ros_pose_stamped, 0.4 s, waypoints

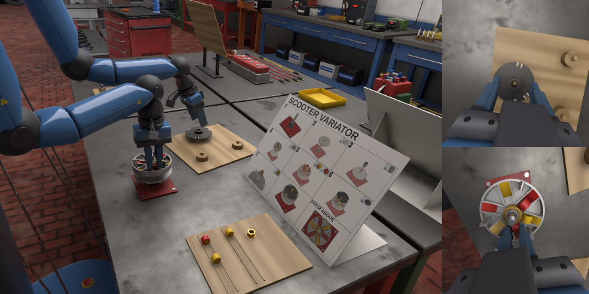R 375 -6 98, 0 0 -100, 98 18 0, 18. L 563 307 84, 32 11 -94, 33 -94 0, 60. Base. Camera 355 -810 599, 23 84 -49, 97 -24 4
right_pose: {position: {x: 0.3751, y: -0.0055, z: 0.0979}, orientation: {x: -0.640, y: -0.768, z: -0.001, w: 0.002}}
right_gripper: {position: 0.0179}
left_pose: {position: {x: 0.5629, y: 0.3072, z: 0.0845}, orientation: {x: -0.971, y: -0.166, z: -0.172, w: 0.027}}
left_gripper: {position: 0.0602}
base: {forward: 0.0000, left: 0.0000, turn_left: 0.000}

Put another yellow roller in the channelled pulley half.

right_pose: {position: {x: 0.3741, y: -0.0054, z: 0.1296}, orientation: {x: -0.640, y: -0.768, z: -0.001, w: 0.002}}
base: {forward: 0.0001, left: 0.0001, turn_left: 0.000}
